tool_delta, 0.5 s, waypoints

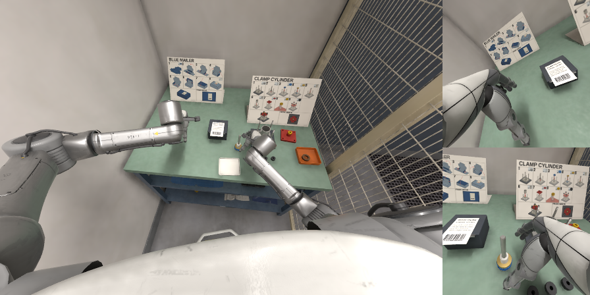R 130 670 515, -44 87 22, 46 1 89, 98, tips 9 -6 134, 26 108 135, 7 108 135, -10 44 71. L -173 546 495, 0 100 0, 16 0 -99, 104, tips 9 10 133, 25 -112 135, 6 -113 135, -11 -113 131. Base. Camera 755, 0 82 58, 100 0 0

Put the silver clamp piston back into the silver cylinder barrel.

R525498479507477484461t504520500i500480500m500479500r500500500 L500500500 B500500500
